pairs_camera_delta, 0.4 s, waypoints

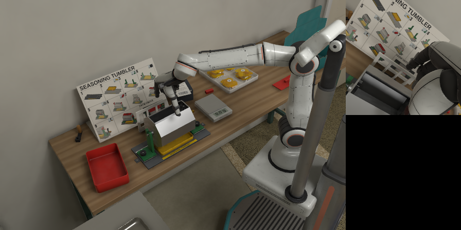R -26 -53 1529, 6 76 65, -57 -51 64, 100, tips 22 -16 175, 21 149 176, 8 63 112, -15 56 101, -31 55 91. Base. Camera 1218, -7 -75 -66

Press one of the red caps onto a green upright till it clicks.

position x=+3 y=-3 z=+3 rotation rx=+0.1 ry=-0.1 rz=-0.1 grip=-8 thumb thumb_x=+0 thumb_y=+7 thumb_z=+1 index index_x=+0 index_y=-8 index_z=+1 middle middle_x=+1 middle_y=-1 middle_z=-6 ring ring_x=+1 ring_y=+1 ring_z=-6 little little_x=+1 little_y=+0 little_z=-6 | base forward=+0 left=+1 turn_left=+0.0
